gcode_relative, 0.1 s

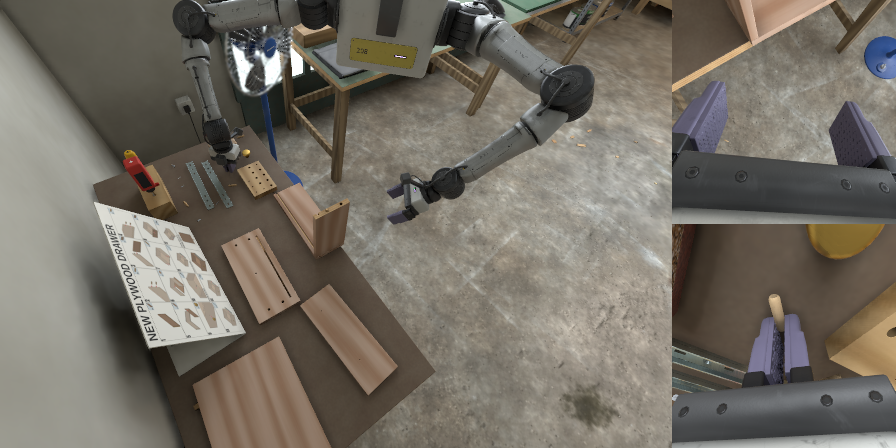R 352 -497 792, 0 0 -100, 0 100 0, 6. L 506 118 935, 13 -74 -67, -99 -9 -9, 94. Base. Camera 1087 9 1700, -53 -6 -85, -18 98 5

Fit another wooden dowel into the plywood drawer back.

T1 G91 G1 X1.2 Y0.4 Z7.0 A0.0 B-0.8 C-0.1 S0.0
